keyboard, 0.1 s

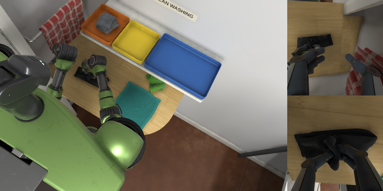R -209 1237 613, 0 100 0, 95 0 -32, 0, tips 0 -7 141, 12 9 145, -12 9 145. L -330 1063 624, -3 98 20, -81 -15 57, 52, tips 0 35 145, 12 -34 147, -12 -34 147. Base. Camera 1284, 11 93 36, 99 -11 0

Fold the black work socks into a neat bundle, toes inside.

R> f1
